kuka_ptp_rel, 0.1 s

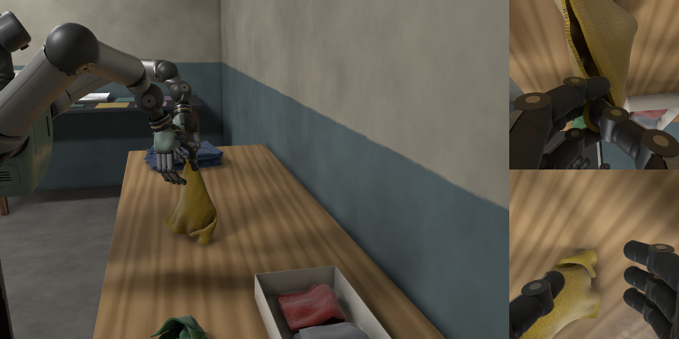R joints 135 31 -117 121 -63 10 -39, 523 -113 278, 37 8 -93, -73 -60 -34, 50, tips 0 -34 145, 23 33 147, 0 33 147, -23 33 147. L joints 117 46 -109 105 -54 31 -28, 543 104 263, 3 -52 -85, 99 -11 11, 0, tips 0 4 145, 23 3 144, 0 -13 148, -23 4 144. Torso joints 705. Base. Camera 458 -1401 674, 19 94 -29, 98 -20 0

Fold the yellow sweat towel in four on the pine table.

R: PTP_REL {A1 0.30, A2 0.99, A3 -0.25, A4 1.27, A5 0.39, A6 -1.30, A7 -2.63}
R: GRIP(50.1)
L: PTP_REL {A1 1.60, A2 -1.22, A3 0.01, A4 -0.15, A5 -1.88, A6 -0.82, A7 0.61}
